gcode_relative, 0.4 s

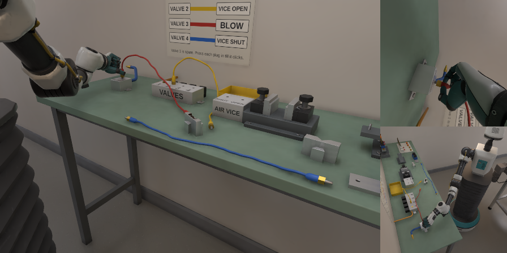R 750 -323 930, 38 -80 -46, 92 37 11, 1, tips 17 35 106, 18 58 108, 6 45 63, -10 43 56, -22 42 51. Base. Camera -417 -397 1181, 90 -17 -41, -18 -98 0

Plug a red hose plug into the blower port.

G91 G1 X-2.1 Y0.1 Z-16.4 A0.2 B-1.0 C0.0 S0.0
